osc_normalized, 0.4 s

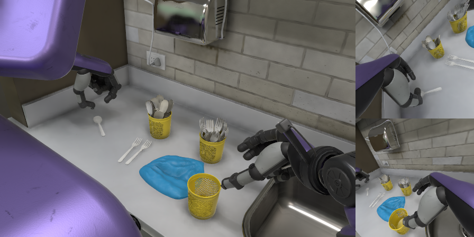R 635 -108 1019, -11 70 -71, 99 16 0, 119, tips 27 9 218, 42 155 219, 11 155 219, -17 71 116, -38 68 104. L 680 526 963, 6 5 -100, -97 25 -5, 22, tips 28 -46 200, 30 -111 198, 11 -76 130, -17 -71 116, -37 -68 104. Camera 53 -335 1537, 68 51 -53, 61 -79 2

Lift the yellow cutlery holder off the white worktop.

[-0.280, 0.089, -0.051, 0.232, 0.024, 0.045, -0.43, 0.000, 0.000, 0.000, 0.000, 0.000, 0.000, 0.000, 0.000, 0.000, 0.000, 0.000, 0.000, 0.000, 0.000, 0.000, -0.046, 0.012, -0.191, 0.021, -0.021, -0.090, 0.85, -0.003, -0.015, -0.001, 0.007, 0.043, -0.017, 0.001, 0.002, -0.027, 0.000, 0.000, -0.025, -0.001, -0.004, -0.021]
